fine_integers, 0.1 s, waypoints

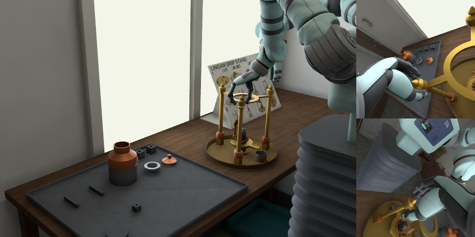R 404 -128 290, -9 10 -99, -74 66 13, 44, tips 12 11 105, 20 68 106, 6 67 105. L 396 91 250, 0 0 -100, -64 -77 0, 32, tips 12 -17 104, 20 -62 105, 6 -61 105. Base. Camera -377 1195 698, 65 -67 -36, -72 -70 0
40396,-12807,28980,12627,-28265,-1926,4382,1231,1119,10507,1968,6774,10559,550,6749,10527,39634,9135,25004,29489,-10755,37,3217,1230,-1675,10448,1973,-6156,10520,551,-6149,10489,0,0,0

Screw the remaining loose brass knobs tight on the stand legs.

40053,-11907,28922,14274,-27622,-1293,4386,1237,1103,10507,1967,6790,10560,548,6753,10523,39519,9016,25015,29503,-10815,9,3113,1280,-1737,10445,1970,-6157,10518,549,-6142,10485,-3,-85,-2
